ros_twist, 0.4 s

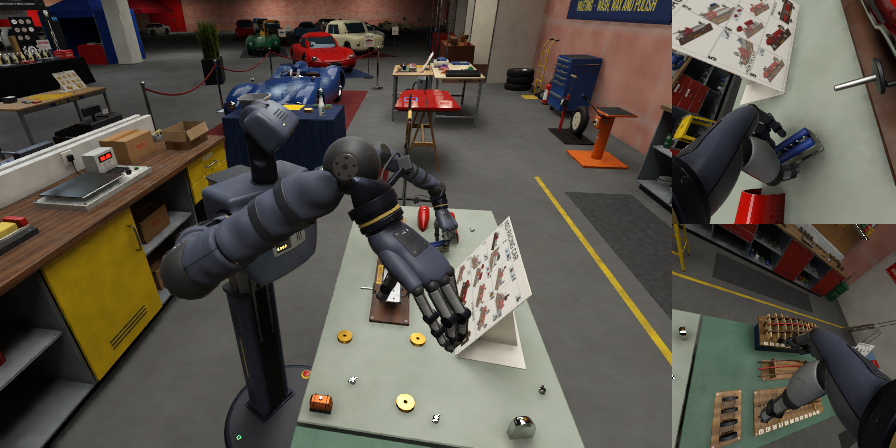R 647 -225 528, 0 0 -100, 100 0 0, 96, tips 15 -12 123, 21 106 124, 4 106 125, -13 107 122, -28 104 102. L 281 686 45, 0 0 -100, -84 55 0, 29, tips 15 -17 124, 15 -77 125, 7 -44 74, -10 -40 66, -22 -39 59. Base. Camera 821 -589 892, -57 65 -49, 76 65 -3

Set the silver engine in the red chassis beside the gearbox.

right_twist: {linear: {x: 0.000, y: 0.000, z: 0.000}, angular: {x: 0.00, y: 0.00, z: 0.00}}
right_gripper: {position: 0.096}
right_thumb: {thumb_x: 0.000, thumb_y: 0.000, thumb_z: 0.000}
right_index: {index_x: 0.000, index_y: 0.000, index_z: 0.000}
right_middle: {middle_x: 0.000, middle_y: 0.000, middle_z: 0.000}
right_ring: {ring_x: 0.000, ring_y: 0.000, ring_z: 0.000}
right_little: {little_x: 0.000, little_y: 0.000, little_z: 0.000}
left_twist: {linear: {x: 0.002, y: 0.001, z: -0.009}, angular: {x: 0.00, y: 0.00, z: 0.00}}
left_gripper: {position: 0.023}
left_thumb: {thumb_x: 0.000, thumb_y: -0.018, thumb_z: 0.000}
left_index: {index_x: 0.001, index_y: 0.014, index_z: 0.000}
left_middle: {middle_x: 0.000, middle_y: 0.000, middle_z: 0.000}
left_ring: {ring_x: 0.000, ring_y: 0.000, ring_z: 0.000}
left_little: {little_x: 0.000, little_y: 0.000, little_z: 0.000}
cmd_vel: {linear: {x: 0.000, y: 0.000}, angular: {z: 0.000}}
